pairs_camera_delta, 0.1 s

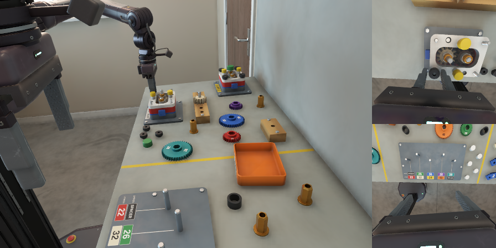R -165 25 305, 9 87 49, 14 48 -87, 110. L -140 -144 1064, 9 87 49, -1 49 -87, 34. Base. Camera 470, -9 -87 -49

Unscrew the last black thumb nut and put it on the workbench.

R: position x=+0 y=+0 z=+0 | L: position x=+0 y=+1 z=+0 rotation rx=+2.7 ry=+25.5 rz=+14.5 | base forward=+0 left=+0 turn_left=+0.0
